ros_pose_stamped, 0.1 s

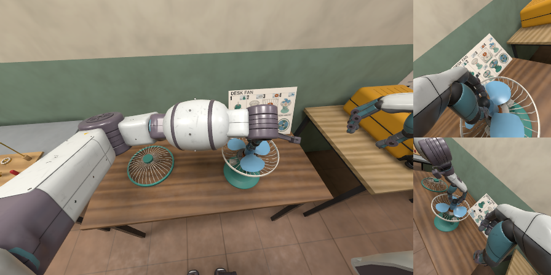R 425 -512 421, 0 1 -100, 87 49 1, 54, tips 21 21 153, 34 95 155, 9 95 154. L 532 -222 269, 1 0 -100, -94 33 -1, 22, tips 21 -36 153, 34 -80 155, 9 -77 154. Camera 169 -5 760, 64 -5 -77, -7 -100 0
right_pose: {position: {x: 0.4250, y: -0.5116, z: 0.4210}, orientation: {x: -0.505, y: -0.863, z: -0.004, w: 0.003}}
right_gripper: {position: 0.0539}
right_thumb: {thumb_x: 0.0210, thumb_y: 0.0209, thumb_z: 0.1531}
right_index: {index_x: 0.0341, index_y: 0.0950, index_z: 0.1548}
right_middle: {middle_x: 0.0090, middle_y: 0.0954, middle_z: 0.1543}
left_pose: {position: {x: 0.5321, y: -0.2221, z: 0.2695}, orientation: {x: -0.579, y: 0.815, z: -0.004, w: 0.003}}
left_gripper: {position: 0.0223}
left_thumb: {thumb_x: 0.0208, thumb_y: -0.0358, thumb_z: 0.1531}
left_index: {index_x: 0.0341, index_y: -0.0799, index_z: 0.1546}
left_middle: {middle_x: 0.0092, middle_y: -0.0771, middle_z: 0.1539}

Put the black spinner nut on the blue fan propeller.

right_pose: {position: {x: 0.4249, y: -0.5116, z: 0.4210}, orientation: {x: -0.504, y: -0.863, z: -0.004, w: 0.003}}
right_gripper: {position: 0.0542}
right_thumb: {thumb_x: 0.0212, thumb_y: 0.0212, thumb_z: 0.1530}
right_index: {index_x: 0.0341, index_y: 0.0945, index_z: 0.1548}
right_middle: {middle_x: 0.0090, middle_y: 0.0949, middle_z: 0.1542}
left_pose: {position: {x: 0.5322, y: -0.2220, z: 0.2634}, orientation: {x: -0.579, y: 0.815, z: -0.004, w: 0.003}}
left_gripper: {position: 0.0072}
left_thumb: {thumb_x: 0.0222, thumb_y: -0.0503, thumb_z: 0.1496}
left_index: {index_x: 0.0327, index_y: -0.0711, index_z: 0.1525}
left_middle: {middle_x: 0.0092, middle_y: -0.0721, middle_z: 0.1520}
